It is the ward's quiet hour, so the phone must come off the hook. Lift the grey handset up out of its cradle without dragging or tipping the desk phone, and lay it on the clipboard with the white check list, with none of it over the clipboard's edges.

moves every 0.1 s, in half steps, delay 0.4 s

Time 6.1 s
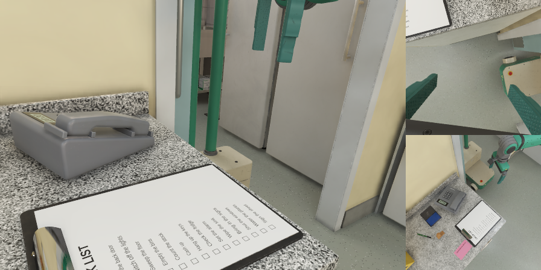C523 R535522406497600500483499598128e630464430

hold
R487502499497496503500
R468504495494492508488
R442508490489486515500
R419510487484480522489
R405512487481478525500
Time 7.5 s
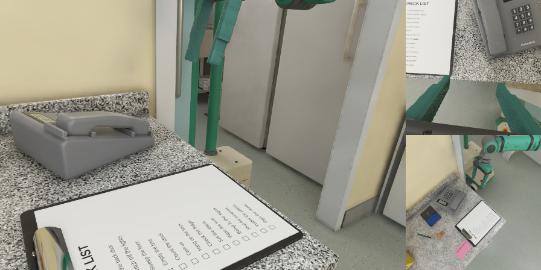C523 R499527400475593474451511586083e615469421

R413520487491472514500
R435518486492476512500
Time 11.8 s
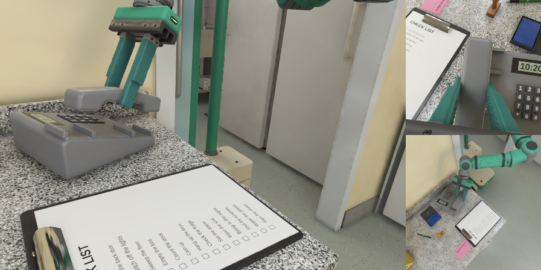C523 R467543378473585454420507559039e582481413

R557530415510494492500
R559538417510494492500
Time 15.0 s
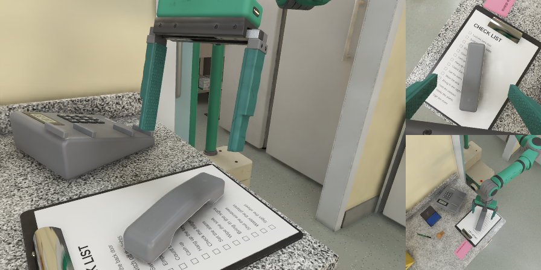C523 R498541343489595470416507553127e589477414

hold
hold
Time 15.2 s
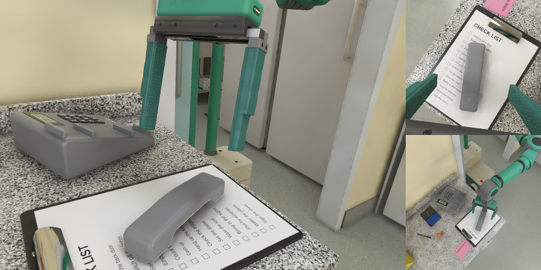C523 R498541342489595470416507553127e589477414

hold
hold
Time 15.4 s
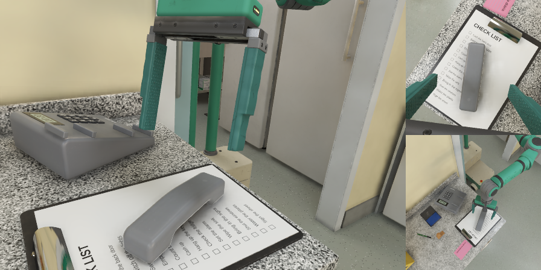C523 R498541343489595470416507553127e589477414

hold
hold
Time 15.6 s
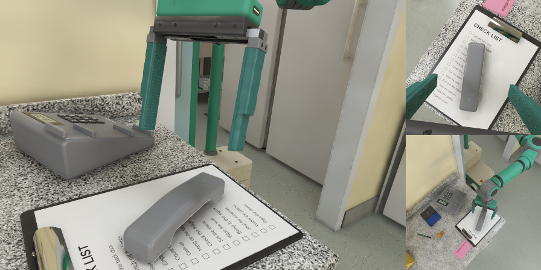C523 R498541343489595470416507553127e589477414

hold
hold
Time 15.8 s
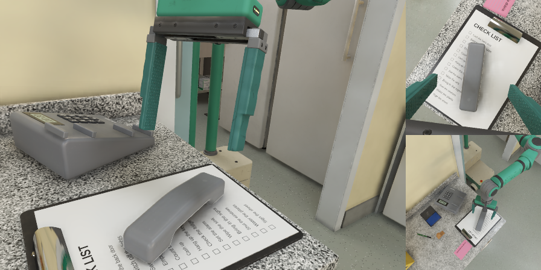C523 R498541343489595470416507553127e589477414

done
